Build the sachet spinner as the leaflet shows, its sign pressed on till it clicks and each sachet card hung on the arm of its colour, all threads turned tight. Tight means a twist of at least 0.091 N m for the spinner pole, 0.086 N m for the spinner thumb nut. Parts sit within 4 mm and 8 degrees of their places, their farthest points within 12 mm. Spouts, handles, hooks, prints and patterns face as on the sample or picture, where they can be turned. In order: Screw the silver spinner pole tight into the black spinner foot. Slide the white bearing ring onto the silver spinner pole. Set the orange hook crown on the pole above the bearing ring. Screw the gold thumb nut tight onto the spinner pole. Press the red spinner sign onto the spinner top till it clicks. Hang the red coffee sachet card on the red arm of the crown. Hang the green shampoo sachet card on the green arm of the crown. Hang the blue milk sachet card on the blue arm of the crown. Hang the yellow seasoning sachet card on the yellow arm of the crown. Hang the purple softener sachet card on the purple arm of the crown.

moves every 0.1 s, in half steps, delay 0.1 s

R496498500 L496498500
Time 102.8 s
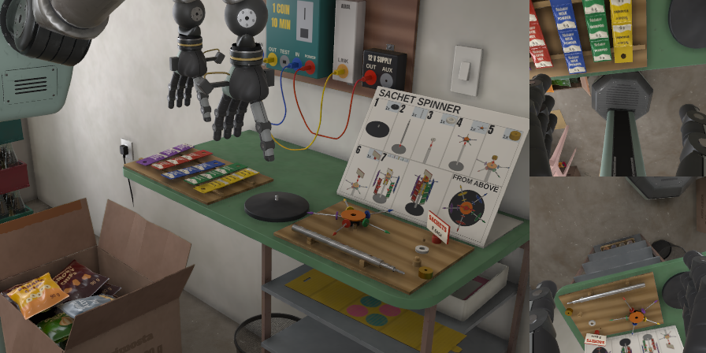C522 R491602544499600499446500584126t500425645i523574647m500574647r477574647e469501478 L456613645501600499554499416126t500576645i523426647m500426647r477426647e400518688

B501497502
B503488506
L500500500 B505477512
R504502495 B507465518
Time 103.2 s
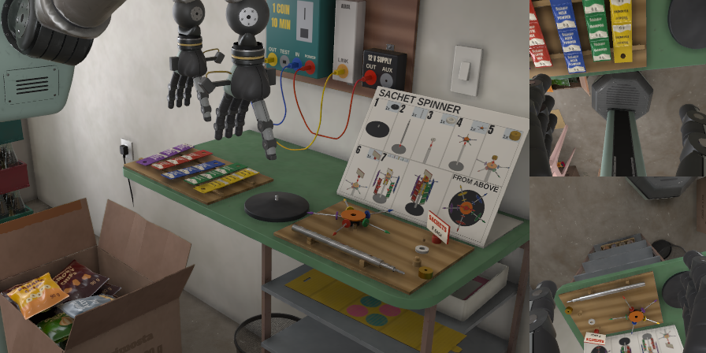C522 R494601544500600499444501583126t500425645i523574647m500574647r477574647e475501477 L457613645501600499556499417126t500576645i523426647m500426647r477426647e402518685

B510456522
B512449526
B513446528
B513443530
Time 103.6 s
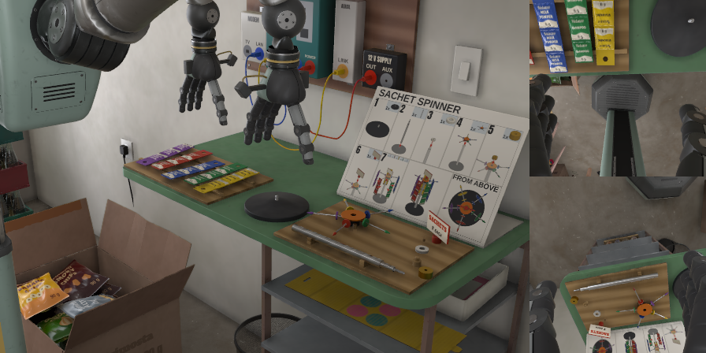C522 R512602537499600499438500578126t500425645i523574647m500574647r477574647e497501470 L468613635501600500562499421126t500576645i523426647m500426647r477426647e409518672

B513443530
B513447529
B512452526
B510459522
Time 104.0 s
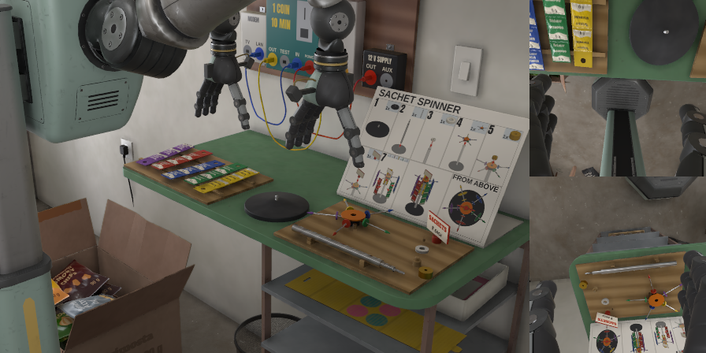C522 R532602534499600499431500573126t500425645i523574647m500574647r477574647e523501466 L480613627501600500569499427126t500576645i523426647m500426647r477426647e417518659

B507469516
B504479511
B502490505
hold
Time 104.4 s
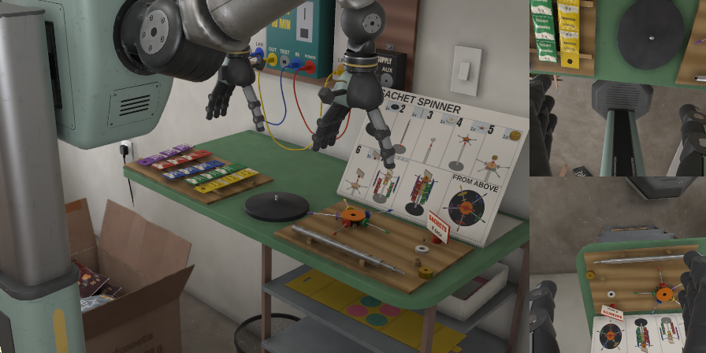C522 R541602533499600499429500570126t500425645i523574647m500574647r477574647e534501465 L485613624500600500571500430126t500576645i523426647m500426647r477426647e420518654

hold
hold
hold
hold
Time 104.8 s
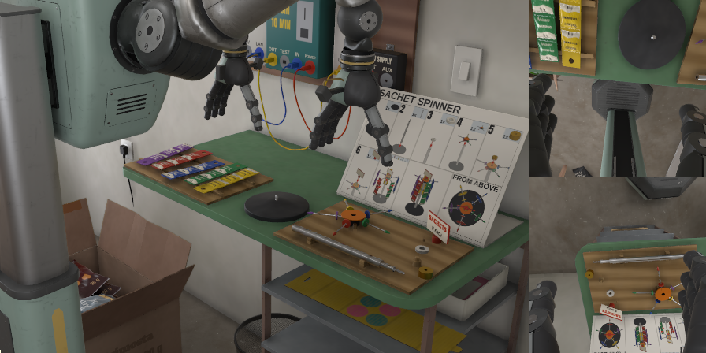C522 R540602533500600499429500570126t500425645i523574647m500574647r477574647e533501464 L484613625501600500571499430126t500576645i523426647m500426647r477426647e421518654

hold
hold
hold
hold
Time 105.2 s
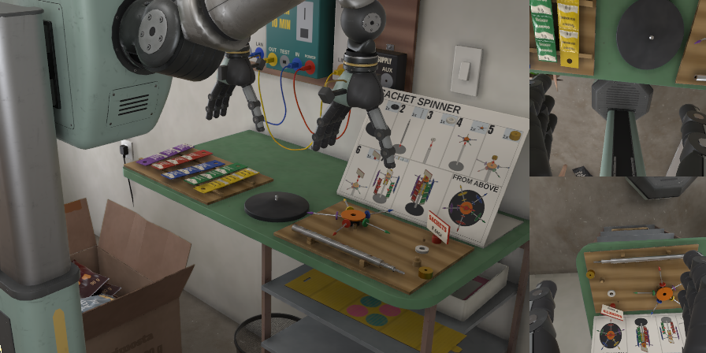C522 R540602533499600499429500570126t500425645i523574647m500574647r477574647e534501464 L485613625501600500571499430126t500576645i523426647m500426647r477426647e421518654

hold
R497506499e502506503 L497506499e503508498
R499520498e502522503 L499520498e503524498
R497536499e503536505 L497536499e503540501
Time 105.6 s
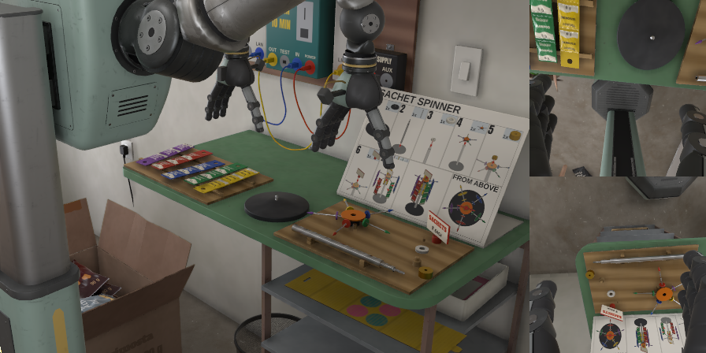C522 R540604533499600499429500570126t500425645i523574647m500574647r477574647e534504464 L485615625501600500571499430126t500576645i523426647m500426647r477426647e421520654

R497546499e504542507 L497548499e503546501
R497546502e504540507 L497546502e503544501
R496542500e503540505 L496544500e503544501
R497534499e499536503 L497536499e502540499
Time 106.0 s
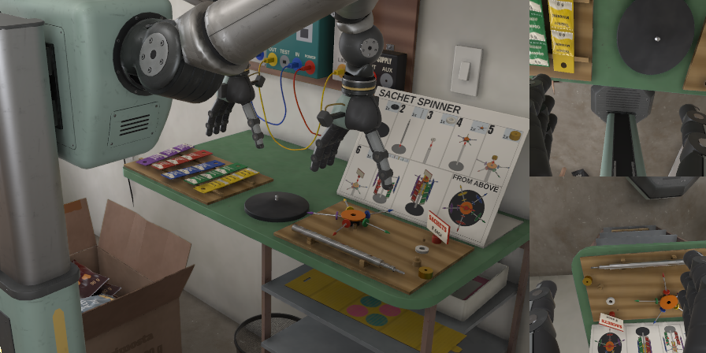C522 R540615533499600499429500570126t500425645i523574647m500574647r477574647e534513465 L485626625501600500571499430126t500576645i523426647m500426647r477426647e421530654

R496530498e498536501 L496532498e502538499
R497520499e497532502 L497520499e499530498
hold
hold
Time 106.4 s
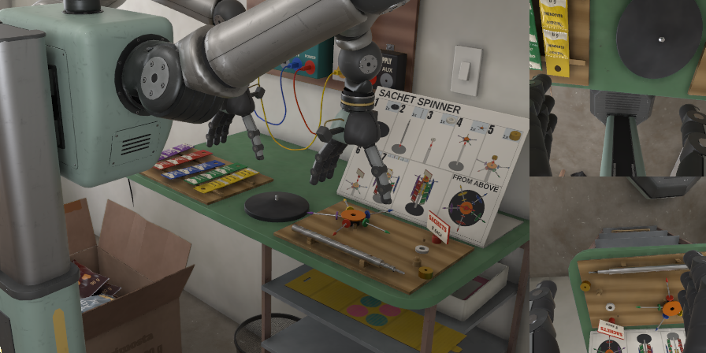C522 R540620533499600499429500570126t500425645i523574647m500574647r477574647e533519464 L485631625501600500571499430126t500576645i523426647m500426647r477426647e421536654

hold
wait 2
R497500499 L497500499
hold
R500498496
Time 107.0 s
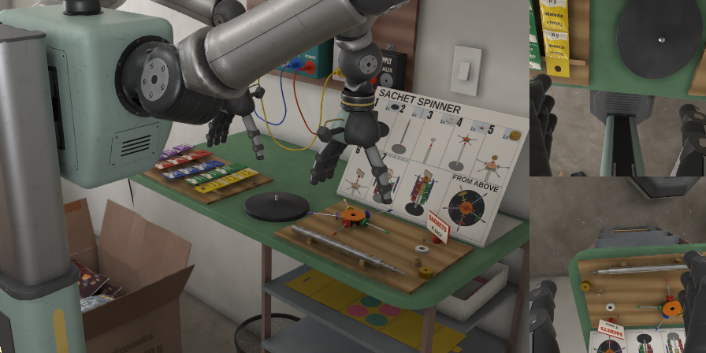C522 R540620533499600499429500570126t500425645i523574647m500574647r477574647e534519464 L485631625501600500571499430126t500576645i523426647m500426647r477426647e421536654

R502498492502502499500
R505500490504502500500e496504486
R509500488504502500500e495504484
R510500485504502500500e494508483
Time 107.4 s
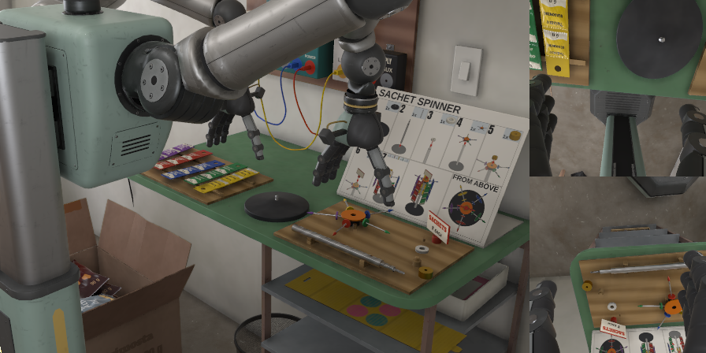C522 R542620531499600502430498571126t500425645i523574647m500574647r477574647e533521461 L485631625501600500571499430126t500576645i523426647m500426647r477426647e421535654

R510502485505502501500e494514478
R511502484505502501500e493518474
R510504482505502501500e494520471
R509508480508502502500e492524467
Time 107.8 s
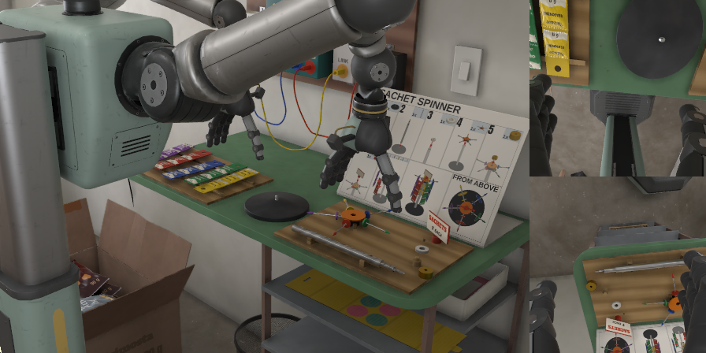C522 R545621527498600506431494572126t500425645i523574647m500574647r477574647e531525454 L485631625501600500571499430126t500576645i523426647m500426647r477426647e421536654

R508510481509502504500e492528467
R507514484509500504500e495532468
R504518488511498503500e496538470
R499520491511496503500e496544470
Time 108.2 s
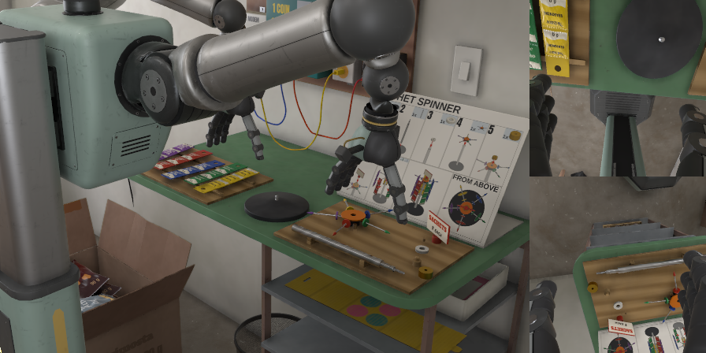C522 R547624524495599514431486571126t500425645i523574647m500574647r477574647e529533446 L485631625501600500571499430126t500576645i523426647m500426647r477426647e421535654

R495524496512494504500e498548473
R494528501513492506500e501552478
R491530508513490506500e504558479
R483532515513488506500e507564484
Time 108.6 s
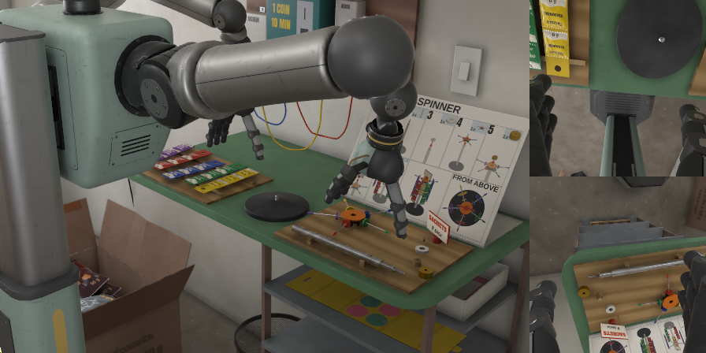C522 R546630525489597523428476565126t500425645i523574647m500574647r477574647e529544440 L485631625501600500571499430126t500576645i523426647m500426647r477426647e421536654

R479534524515486505500e509566492
R476534531515482505500e513568499
R473532537514478503500e519570512
R470532544514476503500e526566520
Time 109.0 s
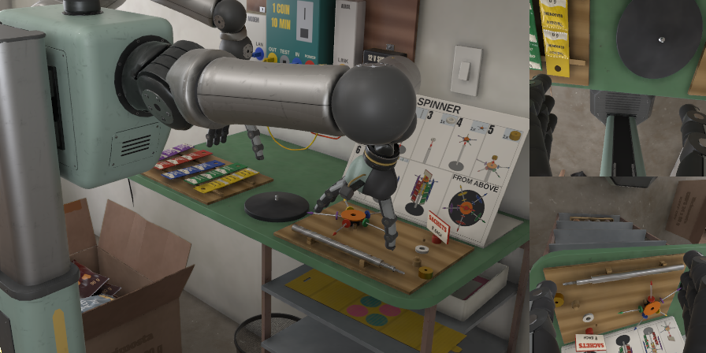C522 R542638531482593532421467552126t500425645i523574647m500574647r477574647e531558440 L485631625501600500571499430126t500576645i523426647m500426647r477426647e421536654

R467530550513474502500
R465528554512472500500
R461524556512468500500e529552541
R461522556511466498500e532540549
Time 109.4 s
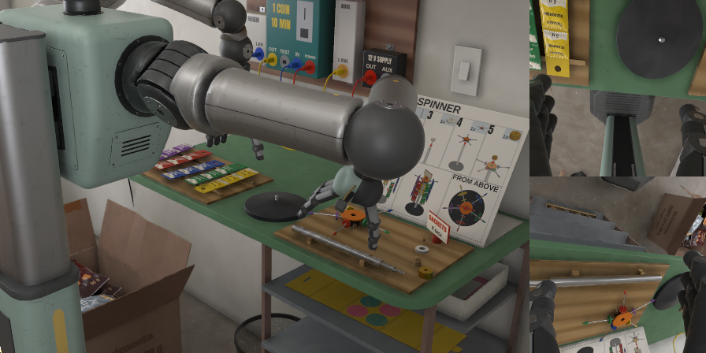C522 R534645543473589535413461530126t500425645i523574647m500574647r477574647e537570447 L485631625501600500571499430126t500576645i523426647m500426647r477426647e421536654

R463518555509466495500e533530555
R465516551508464493500e532522558
R466514548507462491500e533512562
R468512545505462490500e532504565
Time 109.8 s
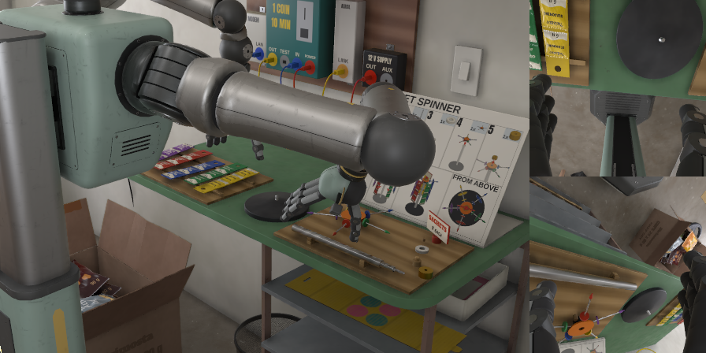C522 R527649555467589532407465502126t500425645i523574647m500574647r477574647e544574459 L485631625501600500571499430126t500576645i523426647m500426647r477426647e421536654

R474510539502464487500e529496564
R479508531501464486500e525490562
R483508526500464484500e523484561
R490506522500466484500e522476564
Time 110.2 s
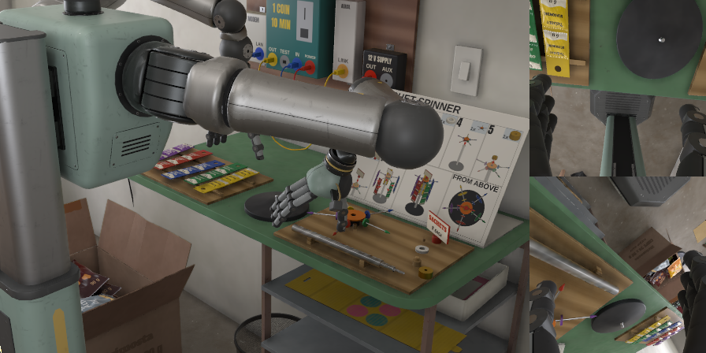C522 R523652562468592524407474475126t500425645i523574647m500574647r477574647e549572473 L485631625501600500571499430126t500576645i523426647m500426647r477426647e421535654

R499504517497466483500e518472561
R505504513496468481500e517466560
R510502508496472481500e512460551
R514498503494474483500e509462546
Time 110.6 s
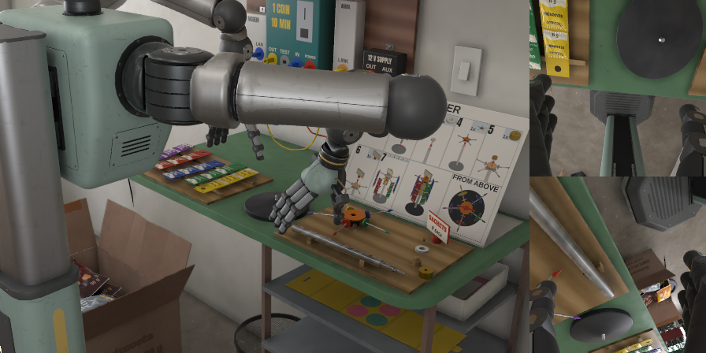C522 R524653565476596515413485453126t500425645i523574647m500574647r477574647e552565484 L485631625500600500571499430126t500576645i523426647m500426647r477426647e421536654

R517496501493474481500e508462544
R521498499493478481500e505460539
R525494499494480483500e502460534
R524494497493482485500e499466533
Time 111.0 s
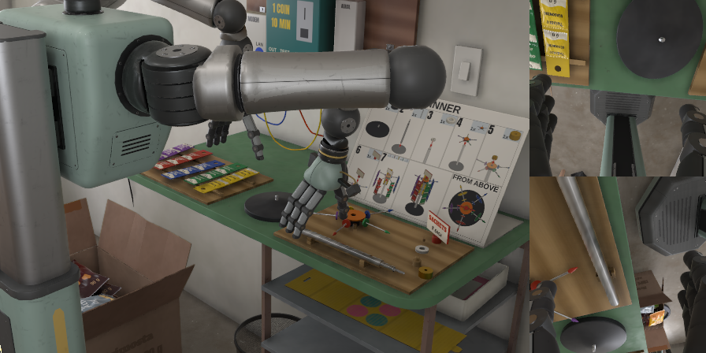C522 R530653565487599507421494439126t500425645i523574647m500574647r477574647e553556492 L485631625501600500571499430126t500576645i523426647m500426647r477426647e421535654

R522492494493484485500e497466530
R522492494495488487500e497470523
R520492495496490489500e496474521
R517492494495492491500e497480518
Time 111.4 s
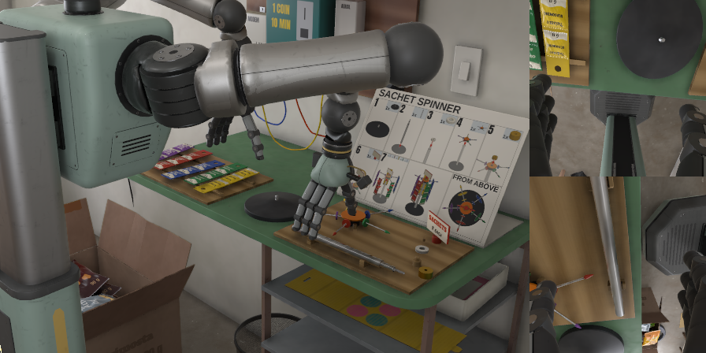C522 R535651564496600502427499431126t500425645i523574647m500574647r477574647e552549497 L485631625501600500571499430126t500576645i523426647m500426647r477426647e421535654

R514492496496494493500e498486515
R508494498499496494500e497488511
R503498498e498496508
R500498500499498498500
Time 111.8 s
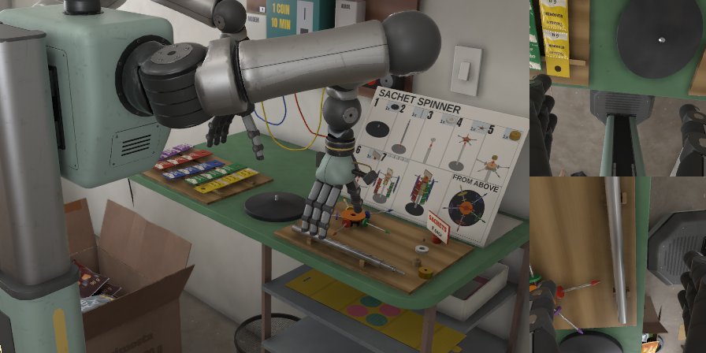C522 R538651563500600500430500429126t500425645i523574647m500574647r477574647e552547498 L485631625501600500571499430126t500576645i523426647m500426647r477426647e421536654

hold
hold
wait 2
R495496499
hold
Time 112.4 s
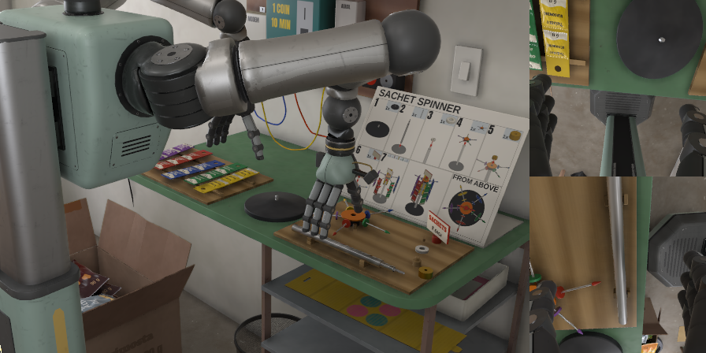C522 R538651563500600500430500428126t500425645i523574647m500574647r477574647e552547499 L485631625501600500571499430126t500576645i523426647m500426647r477426647e421536654

hold
hold
Rt500503500i500497500m500497500r500497500 L488498507
Rt500507500i500493500m500493500r500493500 L478498518e481486504
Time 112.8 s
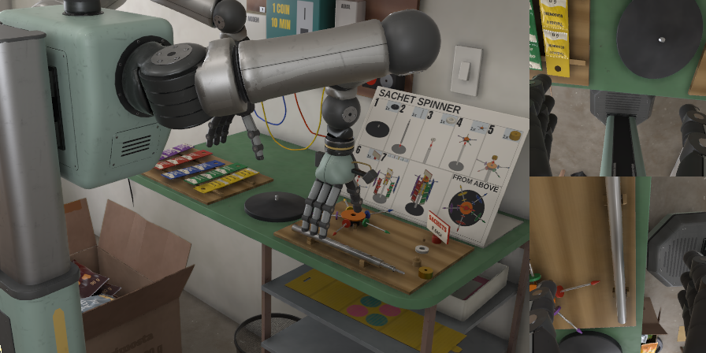C522 R538650563500600500430500428126t500425645i523573647m500573647r477573647e552547498 L484631625501600500571499430126t500576645i523426647m500426647r477426647e420536654

Rt500510500i500490500m500490500r500490500 L464498533e465474507
Rt500511500i500490500m500490500r500490500 L451498546
Rt500509499i500490499m500490499r500490499 L440500552
Rt500507499i500490499m500490499r500490499 L438500556
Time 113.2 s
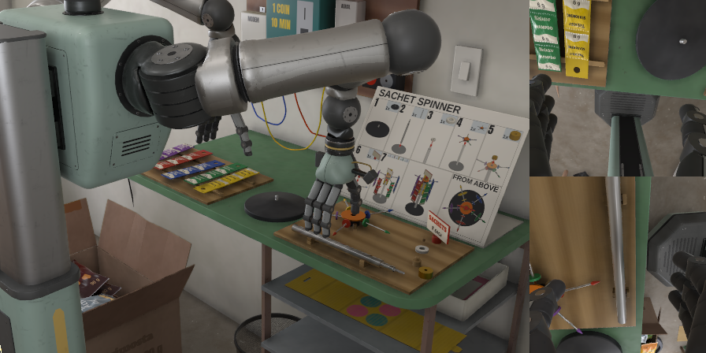C522 R537650563500600500430500428105t500437645i523560647m500560647r477560647e552547498 L474631634501600500571499430126t500576645i523426647m500426647r477426647e409532658

Rt500506500i500489500m500489500r500489500 L439498558
Rt500506500i500489500m500489500r500489500 L440498555
Rt500507500i500489500m500489500r500489500 L440498555
Rt500508500i500488500m500488500r500488500 L441498557e438502509
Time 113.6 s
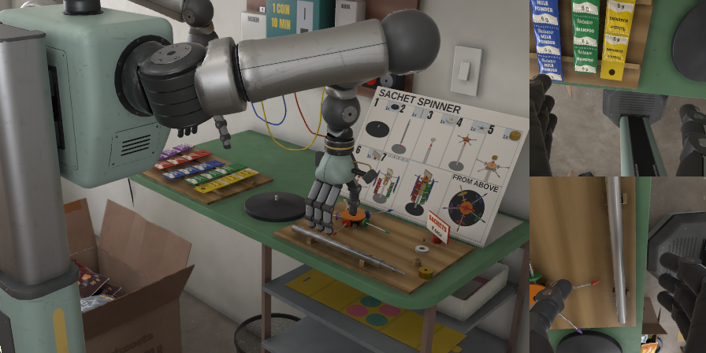C522 R537650563500600500430500428086t500444645i523547647m500547647r477547647e552547498 L462631647501600500571499430126t500576645i523426647m500426647r477426647e393534662

Rt500509500i500488500m500488500r500488500 L441498557
Rt500510500i500488500m500488500r500488500 L441498554
Rt500510500i500488500m500488500r500488500 L443500553
Rt500510500i500488500m500488500r500488500 L445500549
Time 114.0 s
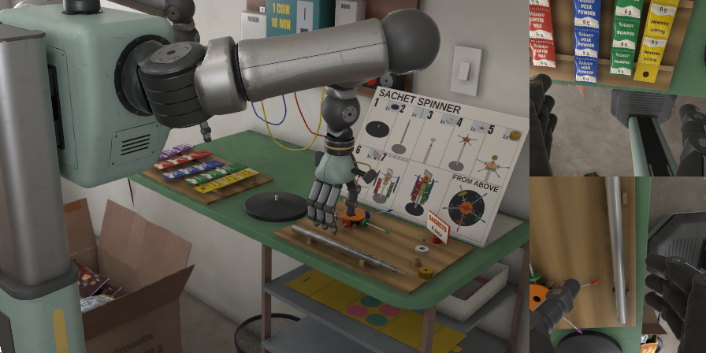C522 R537650563500600500430500428062t500453645i523533647m500533647r477533647e552546499 L449631660501600500571499430126t500576645i523426647m500426647r477426647e378535663

Rt500510500i500495500m500495500r500495500 L461498535
Rt500510500i500495500m500495500r500495500 L476498522
Rt500511500i500497500m500497500r500497500 L489498509
Rt500512499i500497500m500497500r500497500
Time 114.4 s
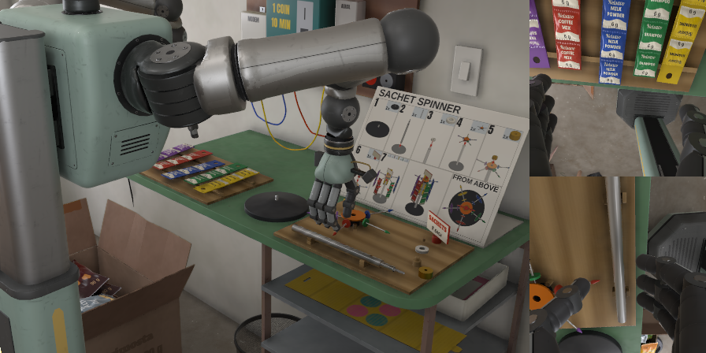C522 R537650563500600500430500428044t500464645i523526647m500526647r477526647e552546499 L443631666501600500571499430126t500576645i523426647m500426647r477426647e372537663

Rt500503499
Rt500512496i500492498m500492498r500492498
Rt500502500i500499500m500499500r500499500
Rt500504500
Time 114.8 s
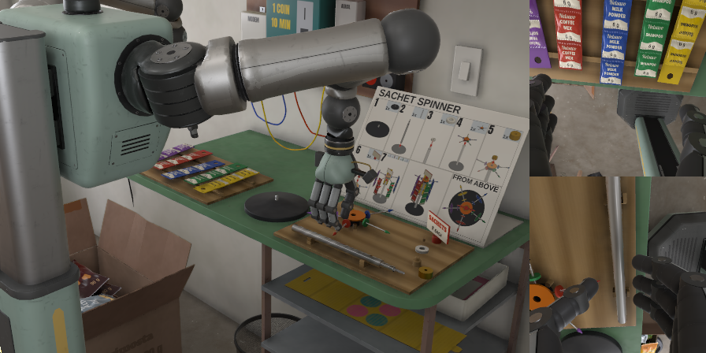C522 R537650563500600500430500428029t500474643i523521646m500521646r477521646e552546499 L443631666501600500571499430126t500576645i523426647m500426647r477426647e372537663

Rt500505500i500499500m500499500r500499500
Rt500499501i500502501m500502501r500502501 L498496497
Rt500500501
hold
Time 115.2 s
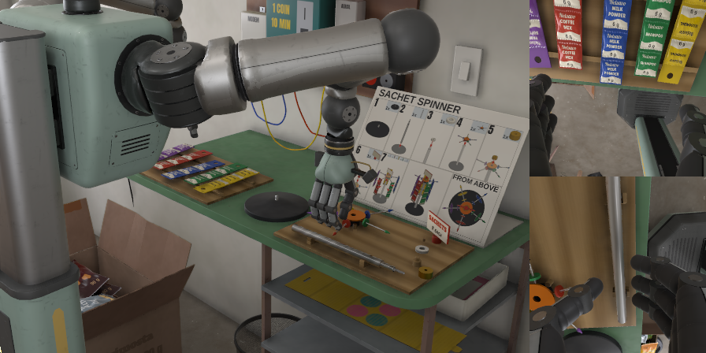C522 R537650563500600500430500428031t500474645i523523647m500523647r477523647e552546499 L443631665501600500571499430126t500576645i523426647m500426647r477426647e372537663

Ri500501500m500501500r500501500
hold
R499504498
R500514496
R500530496
R501546495500502500500
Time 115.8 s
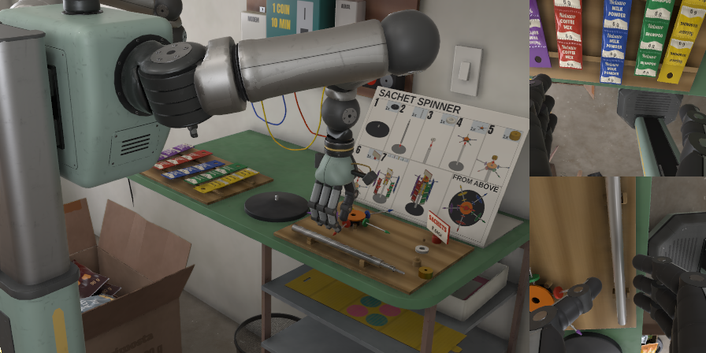C522 R537653563500600500430500428032t500474645i523524647m500524647r477524647e552548499 L443631665501600500571499430126t500576645i523426647m500426647r477426647e372537663

R500550493
R500544496
R501532497
R499520498
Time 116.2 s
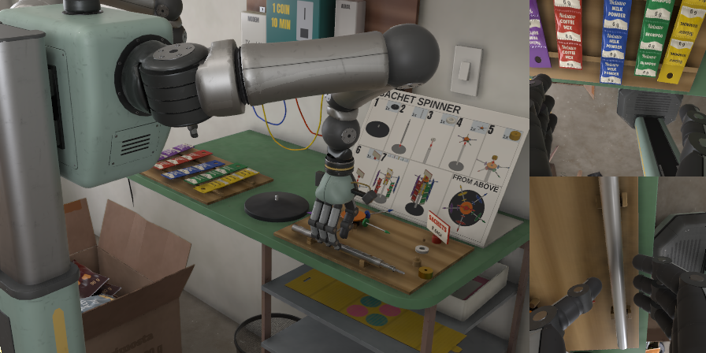C522 R538663562500600500430500429032t500474645i523524647m500524647r477524647e553554501 L443631665501600500571499430126t500576645i523426647m500426647r477426647e372537663

R499510498
R499502498
hold
hold
hold
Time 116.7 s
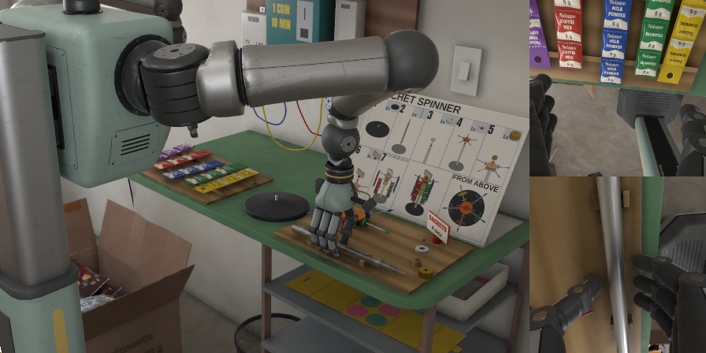C522 R538665562500600500430500429032t500474645i523524647m500524647r477524647e553555501 L443631665501600500571499430126t500576645i523426647m500426647r477426647e372537663

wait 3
R501498497t500504500i500496500m500496500r500496500
Rt500505500i500494500m500494500r500494500
Rt500505500
Rt500505500i500494500m500494500r500494500
Rt500505500i500495500m500495500r500495500
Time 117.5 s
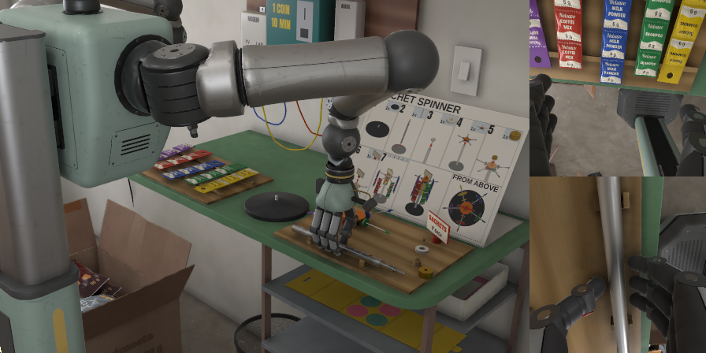C522 R538665562500600500430500429021t500479645i523518647m500518647r477518647e553555501 L443631665501600500571499430126t500576645i523426647m500426647r477426647e372537663

Rt500505500
Rt500506498i500497499m500497499r500497499
Rt500511496i500494498m500494498r500494498
R499496498t500508497i500495498m500495498r500495498
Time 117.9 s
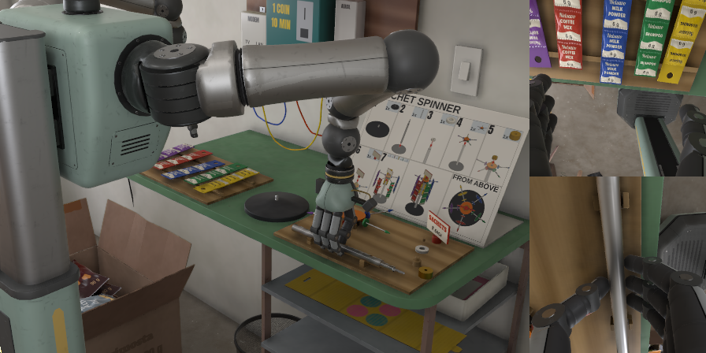C522 R538665562500600500430500429013t500483644i523515647m500515647r477515647e553555501 L443631665501600500571499430126t500576645i523426647m500426647r477426647e372537663

R497490499t500508497i500494498m500495498r500495498
R497478499
R499464498
R497452502504508502500
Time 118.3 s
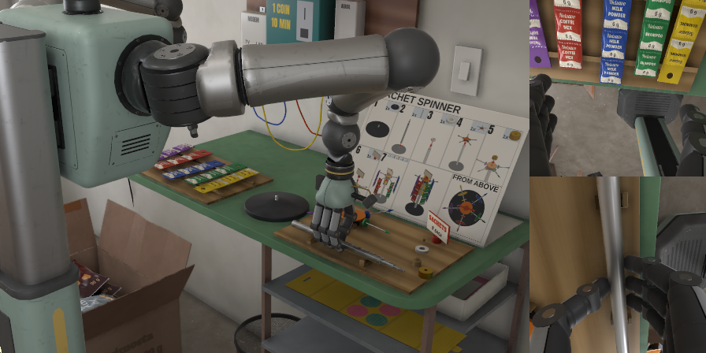C522 R538661562500600500430500429013t500484644i523514646m500514646r477514646e553553500 L443631665501600500571499430126t500576645i523426647m500426647r477426647e372537663

R492444510509524504500
R488444519516540507500e497482467
R483452526521550511500
R483462529522556513500
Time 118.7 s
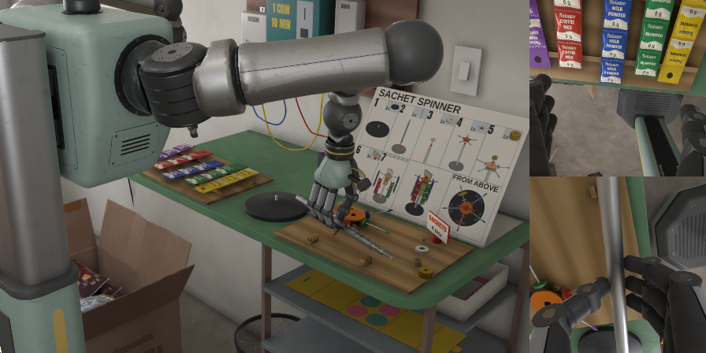C522 R535650566496599511413502451013t500484644i523514646m500514646r477514646e552550492 L443631665501600500571499430126t500576645i523426647m500426647r477426647e372537663

R484468531522558517500
R483474529521558520500
R483478529521558523500
R481480527520556525500e495512468
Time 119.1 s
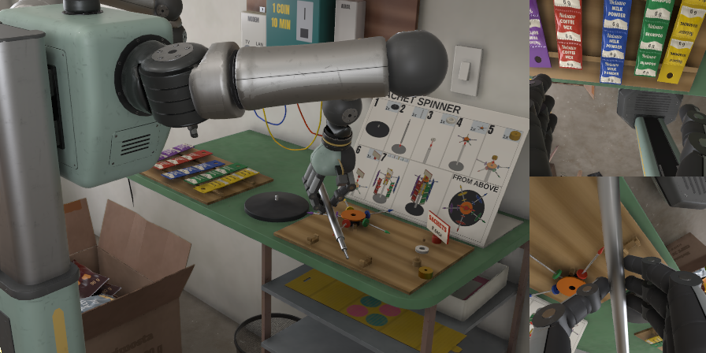C522 R532644574492595529400493493013t500484644i523514646m500514646r477514646e552553483 L443631665501600500571499430126t500576645i523426647m500426647r477426647e372537663

R484480528519556528500 Le506494499
R483482526519554531500
R483482526520554533500 L499498498500500500500
R485486525516552535500
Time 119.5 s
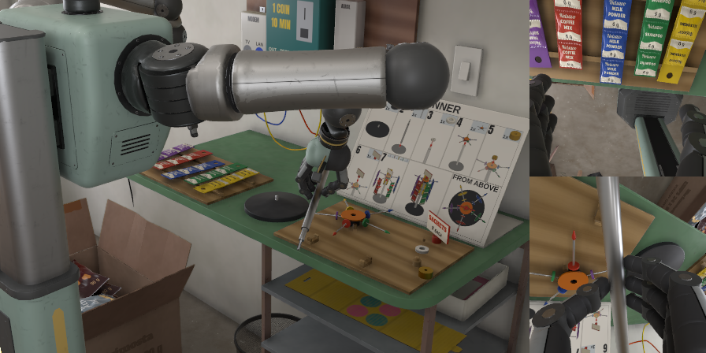C522 R528640580487587547410470531013t500484644i523514646m500514646r477514646e550556476 L443631665501600500571499430126t500576645i523426647m500426647r477426647e372536663

R485484525515550537500
R485484525516548539500
R485484525516546542500
R484486524515544545500
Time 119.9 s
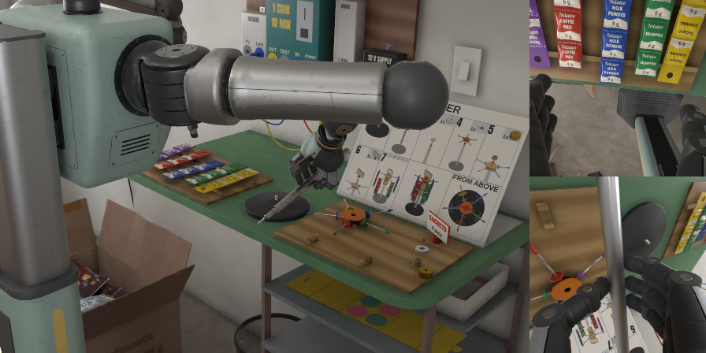C522 R525637587483577562440442555013t500484644i523514646m500514646r477514646e549561470 L443631665501600500571499430126t500576645i523426647m500426647r477426647e372536663

R484484524514544547500
R485484525515542549500
R485486525514538550500
R484486524513536553500
